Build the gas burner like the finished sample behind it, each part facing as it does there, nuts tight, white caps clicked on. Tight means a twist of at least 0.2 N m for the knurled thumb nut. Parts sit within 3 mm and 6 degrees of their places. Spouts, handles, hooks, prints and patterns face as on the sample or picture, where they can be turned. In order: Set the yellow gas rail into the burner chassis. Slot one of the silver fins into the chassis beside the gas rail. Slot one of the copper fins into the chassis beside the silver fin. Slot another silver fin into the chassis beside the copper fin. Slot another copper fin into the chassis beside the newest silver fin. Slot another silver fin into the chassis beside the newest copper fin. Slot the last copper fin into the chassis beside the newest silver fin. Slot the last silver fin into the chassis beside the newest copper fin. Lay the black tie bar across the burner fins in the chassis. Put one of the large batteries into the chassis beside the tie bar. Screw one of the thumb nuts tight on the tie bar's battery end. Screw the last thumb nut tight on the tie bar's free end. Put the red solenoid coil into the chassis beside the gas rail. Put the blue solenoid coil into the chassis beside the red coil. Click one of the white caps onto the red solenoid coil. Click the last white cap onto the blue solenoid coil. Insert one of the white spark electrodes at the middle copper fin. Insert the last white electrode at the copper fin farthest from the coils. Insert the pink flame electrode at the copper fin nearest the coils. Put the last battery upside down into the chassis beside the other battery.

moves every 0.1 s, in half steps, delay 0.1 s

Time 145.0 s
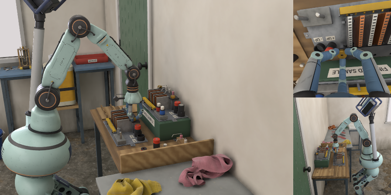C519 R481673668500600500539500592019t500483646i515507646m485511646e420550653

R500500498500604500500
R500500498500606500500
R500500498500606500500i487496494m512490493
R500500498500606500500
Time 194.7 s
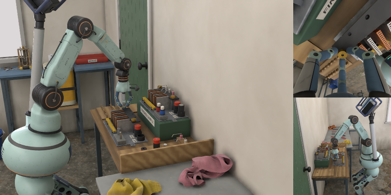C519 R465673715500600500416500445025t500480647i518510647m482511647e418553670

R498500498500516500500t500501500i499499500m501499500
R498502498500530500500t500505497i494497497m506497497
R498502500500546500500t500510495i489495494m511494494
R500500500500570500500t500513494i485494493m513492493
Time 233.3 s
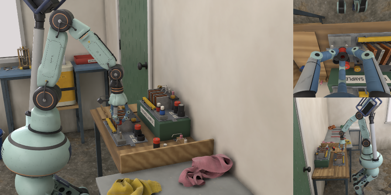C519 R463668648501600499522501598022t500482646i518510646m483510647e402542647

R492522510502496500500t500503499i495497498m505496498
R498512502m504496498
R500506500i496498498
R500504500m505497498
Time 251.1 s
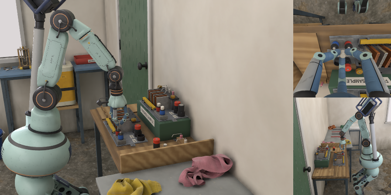C519 R462670646501600499521501598012t500487647i514508646m488507647e403543647

R498522519
R499514506502498500500
hold
R500504498
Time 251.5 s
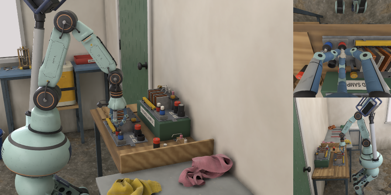C519 R462674650501600500519500598012t500487647i514508646m488507647e407544648

hold
R500500500
hold
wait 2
R498506500498500498500
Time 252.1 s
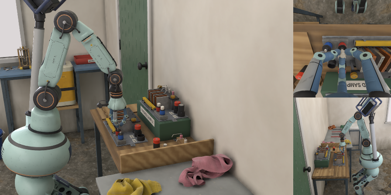C519 R462674650501600500519500598012t500487647i514508646m488507647e407544648

R498510498495500497500
R500510498497500497500
R500510500i494497497m508497496
R500510500
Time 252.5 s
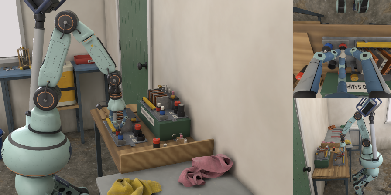C519 R461676649503600498519501598012t500487647i514508646m488507647e408544648

R500510500
R500510500
R500510500
hold
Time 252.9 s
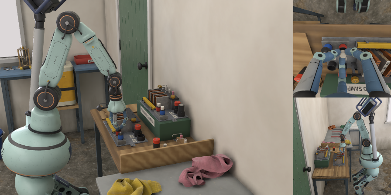C519 R462678649503600498519501598012t500487646i514508646m488507646e409545648

hold
hold
Rt500504498i495498498m505498497
R498498500t500501499i499499499m502499499
R498496500t500499500i501501500m499501500
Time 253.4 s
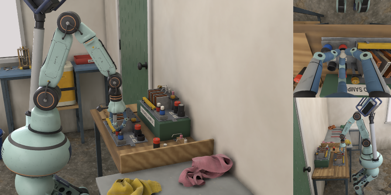C519 R462679649503600498519501598013t500487646i514508646m488507646e410545648

R500492502t500497500i503502500m498502500
R500484502t500496500i504502500m497502500
R500478502
R500480500500500502500t500497500i500499500
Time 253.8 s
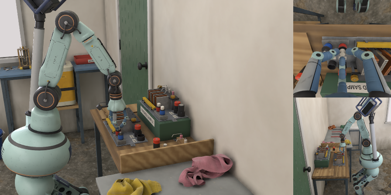C519 R461676650503600498519501598020t500483647i517510646m485509647e408544648

R500484502t500498500i499499500
R500490502502500502500m499500500
hold
hold
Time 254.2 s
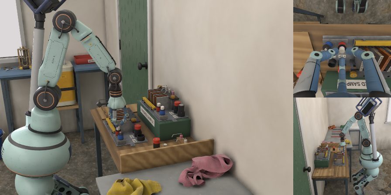C519 R461673650502600499519500598022t500481647i517510646m484510647e405543648

hold
R500502500t500505500i497498501m504497500
hold
R500504500500500502500t500505500i496498500m505498500
Rt500505500i495497500m505498500
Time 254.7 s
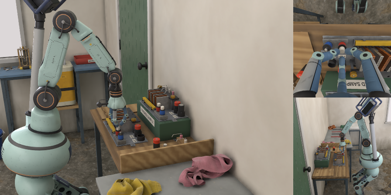C519 R461673650502600499519500598015t500485647i515508647m486507647e406543648

R500502500t500505500i495497500m505498500
R500502500t500505500i495497500m505497500
R500504500502500502500t500505500i495497500m505497500
Rt500505500i495497500m505497500
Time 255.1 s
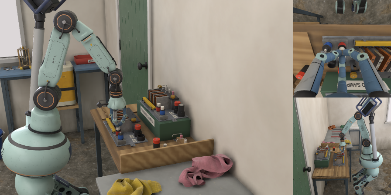C519 R461674650501600500519500598003t500491647i509505647m492505647e406544648

R500504498t500501499i498499499m502499499
R500508500t500505497i494497496m506496496
R500512500i493496496m507496496
R500516500t500505498
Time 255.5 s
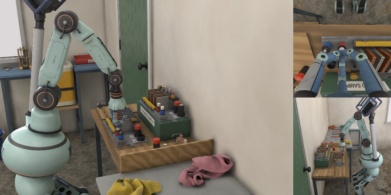C519 R462675650500600501519499598000t500493647i508504647m493504647e408544648

R500520500t500508497i490495495m510494495
R498526500
R498530500
R498532500
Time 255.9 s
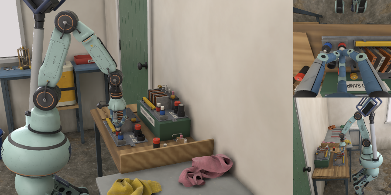C519 R462675650501600501519499598000t500493647i508504647m493505647e408544648

R498534500
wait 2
R498520500t500505498i492496496m508495496
R498508500t500498499i499500498m501499498
R498500500t500490499i507504499m493504499
R498496500t500487500i510506500m490505500
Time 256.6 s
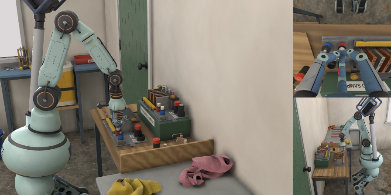C519 R462675650501600500519499598000t500493647i508504647m493505647e408544648

Ri509505501m490506501
R502500500m494503501
R502508500t500499500m498501500
R500514500
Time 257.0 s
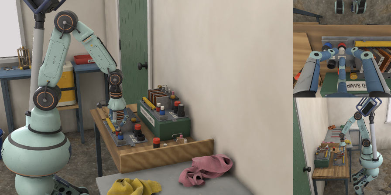C519 R461675650500600500519499598023t500480647i517510647m483510647e407544648

R500514500
R500512500
R498510500
R500506500
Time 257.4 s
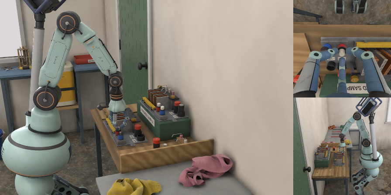C519 R461678650500600500519499598024t500480647i517510647m483510647e410545648

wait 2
R500500500
hold
Rt500505500i495497500m505497500
hold
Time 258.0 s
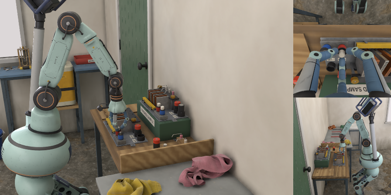C519 R461678650500600500519499598023t500480647i517510647m483510647e411545648

Rt500505500i495497500m505497500
Rt500501500i495497500
Rt500502499i497498498m503498498
Rt500505497i494497496m507496496
Rt500505498i495497497m506497497
Rt500504499i496498498m505497498
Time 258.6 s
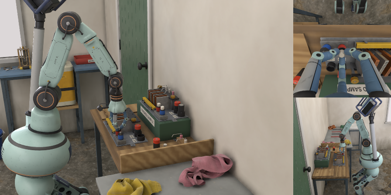C519 R461678650500600500519499598014t500484646i513507647m487507647e411545648

R500498500
hold
R500498500
hold
R500498500
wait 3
R500498500
hold
hold
R500496500t500502499i498499499m502498499
Rt500500499i499500500m500500501
R500494500t500498500i502501500m498501500
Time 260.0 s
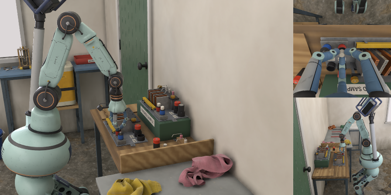C519 R461678650500600500519499598015t500484647i513507647m487508648e410545648

R500490500t500496500i504502500m497502499
R500478500t500490500i509505499m491505499
R505468497500498500500t500489500i510506500m490506500
R524464488500492500500t500493500m492504500
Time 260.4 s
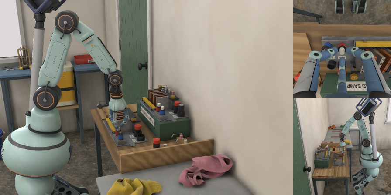C519 R462674650501600500519499598028t500477647i519511647m481511647e408544648

R545470481500486500500
R571482469500476500500i501501500
R593494460498468500500
R605504455498466500500
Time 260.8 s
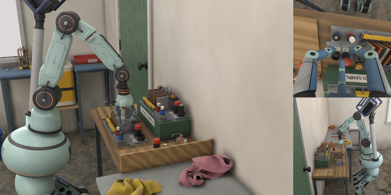C519 R474669644500600501505499600040t500472647i524514647m475514647e410545647

R609510455500464500500
R607516455500464500500m501500500
R607520455500464498500
R603526456500466498500
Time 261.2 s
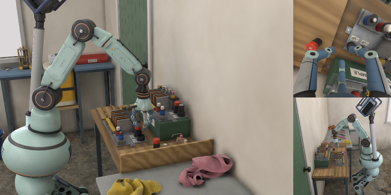C519 R497671634499600500477499597040t500472647i524514647m476514647e428554643

R597532459500468498500
R582540465500474498500
R564546473500478498500
R539544483500486498500
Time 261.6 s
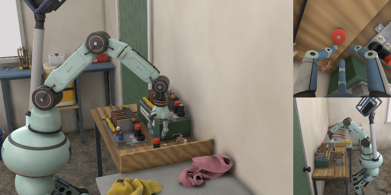C519 R517679626499600500456499590040t500472647i524514647m476514647e445567638

R519538492500494498500
R508526498
R502514502
R500506500500500498500
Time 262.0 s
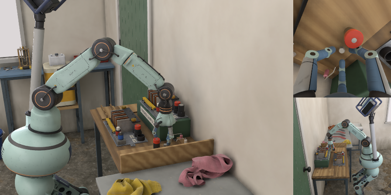C519 R521686624499600500452500588040t500472647i524514647m476514647e451574637

hold
hold
hold
R500508500t500506500i495497500m505497500
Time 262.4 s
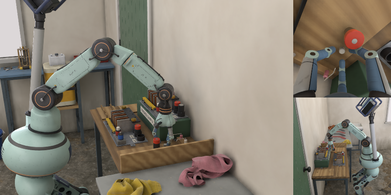C519 R521686624500600500452500588040t500472647i524514647m476514647e451574637

R500514500
R500516500t500506500i495497500m505497500
R500516500t500506499i495497499m505497499
R500514500t500506500i495497500m505497500
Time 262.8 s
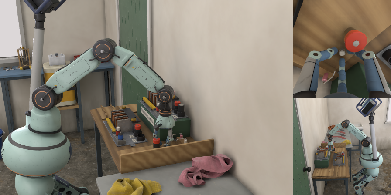C519 R521689624500600500452500588027t500479647i519511647m481511647e452575637

R500508500t500506500i495497500m505497500
Rt500505500i496497500m505497500
Rt500506500i495497500m505497500
Rt500501499i498499499m502499499
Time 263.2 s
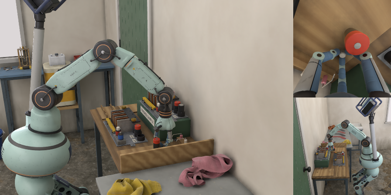C519 R521691624500600500452500588015t500485647i514508647m486508647e452576636

Rt500504498i494497497m506497497
Rt500506496i492495495m508495495
Rt500506497i493496496
Rm507496496
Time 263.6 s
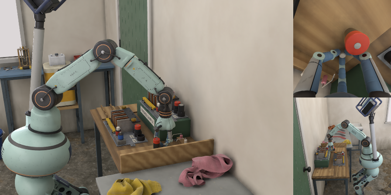C519 R521691624500600500452500588013t500486646i513508647m487507647e452576636

hold
R500498500
R498482500
R494462501500502500500
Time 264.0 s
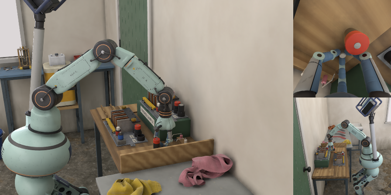C519 R521690624500600500452500588013t500486646i513508646m487507646e452576636

R473444506500510500500
R448434514500518500500
R422438520500528500500
R401446525500536502500
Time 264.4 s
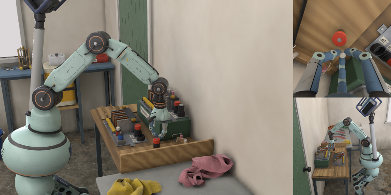C519 R513677626501600500461501592013t500486646i513508646m487507646e445567638

R387458528500540502500
R383468529500542502500
R383476529500542502500
R387484528500540502500
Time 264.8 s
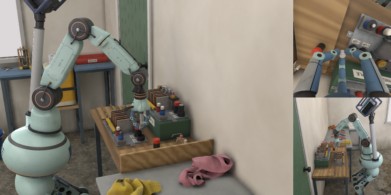C519 R489669632501600500491500600013t500486646i513508646m487507646e425552642

R399498525500536502500
R415510522500530502500
R442524515500522502500
R467532510500512502500
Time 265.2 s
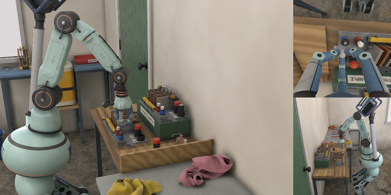C519 R468669637501600500516500599013t500486646i513508646m487507646e409544645

R488526503
R498514500
R500506500
hold
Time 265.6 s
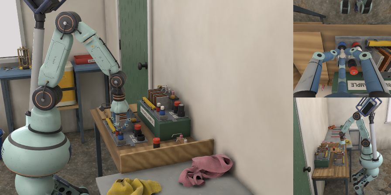C519 R466674638501600500519500598013t500486646i513508646m487507646e410545645

R500502500
hold
hold
hold
R500502500502500500500
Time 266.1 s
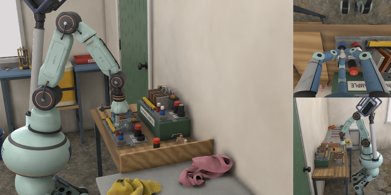C519 R466674638500600500519500598013t500486646i513508646m487507646e411545645

R500506498505500497500
R499510496507502496500
R500510498
R500510498
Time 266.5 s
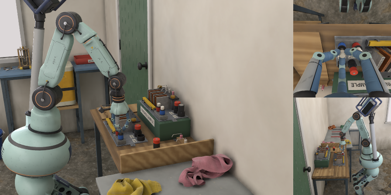C519 R466676638502600503519496598013t500486646i513508646m487507646e411545645

R500512500
R500512500
R500510500
R500506500
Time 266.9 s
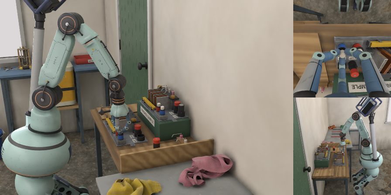C519 R466678637502600504519496598013t500486646i513508646m487507646e413546645

hold
R500502500
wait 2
Rt500502499i496498498m503498498
R500500500t500499500i499500500m501500500
R500496500t500498500i502501500m498501500
R500492500t500496500i503502500m497502500
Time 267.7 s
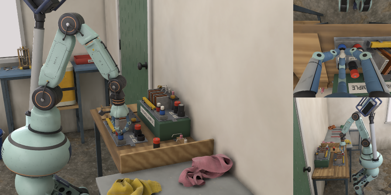C519 R466679637502600504519496598015t500485646i514508647m487508647e414546644

R500484500
R500476500498500500500
R500478500t500499500
R500482500498498500500t500499500m499500500
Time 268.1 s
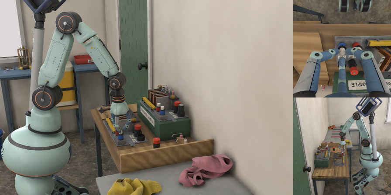C519 R466675637502600503519497598021t500482646i516510646m484509646e411545645

R500490500498500500500
hold
hold
R500502502t500505500i496498500m504498500
R500504502498500502500
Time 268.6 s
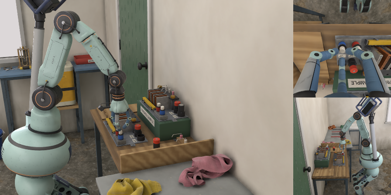C519 R466673637502600502519498598022t500481646i517510646m483509646e409544645

Rt500505500i496498500m504498500
R500502500t500505500i496497500m504498500
R500502500t500505500i496497500m504498500
R500504500498500500500t500505500i496497500m504498500
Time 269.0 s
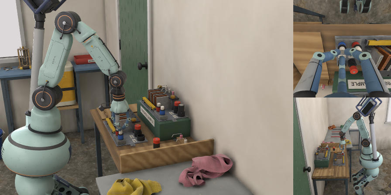C519 R466673638501600501519498598011t500487646i512507647m488507647e410545645

Rt500505500i495498500m504497500
R500502500t500505500i495498500m504497500
R500504500t500504500i495497500m505497500
R500508500t500502499i498498499m502499499
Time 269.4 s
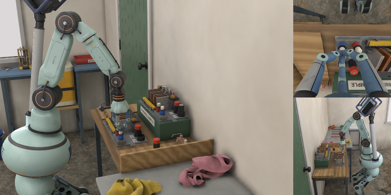C519 R466674638501600501519499598001t500493647i508505647m492505647e410545645

R500512500t500505497i494496496m506496496
R500516500t500508496i490494494m509495494
R500520500
R500524500
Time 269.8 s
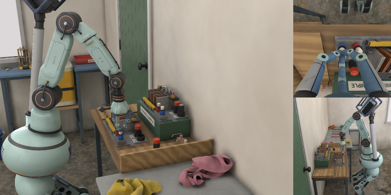C519 R466675638501600500519499598001t500493647i508505648m492505647e411545645

R500528500
R500530500
R500532500
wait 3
R500534502
hold
hold
